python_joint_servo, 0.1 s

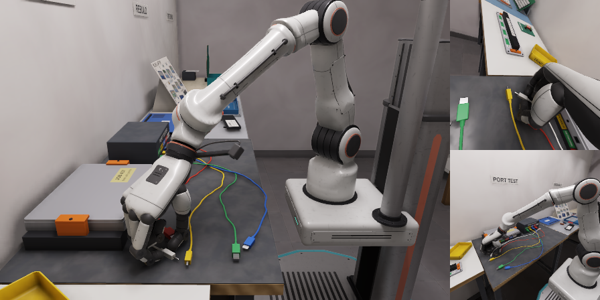R joints -35 13 108 -146 -29 151, 520 408 -3, -3 3 -100, 63 78 0, 6, tips 24 47 154, 25 86 156, 9 62 105, -14 58 94, -30 55 84. Torso joints 314. Base. Camera 403 935 417, 0 -94 -35, -100 0 0
arm.servo_j([-0.618, 0.232, 1.893, -2.540, -0.501, 2.635])
arm.gripper.move(0.006)
arm.move_thumb(0.024, 0.047, 0.154)
arm.move_index(0.025, 0.086, 0.156)
arm.move_middle(0.009, 0.062, 0.105)
arm.move_ring(-0.014, 0.058, 0.094)
arm.move_little(-0.030, 0.055, 0.084)
torso.move(0.314)
base.move(0.000, 0.000, 0.000)

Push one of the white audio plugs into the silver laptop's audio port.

arm.servo_j([-0.619, 0.236, 1.895, -2.543, -0.497, 2.635])
arm.gripper.move(0.002)
arm.move_thumb(0.024, 0.051, 0.154)
arm.move_index(0.025, 0.083, 0.157)
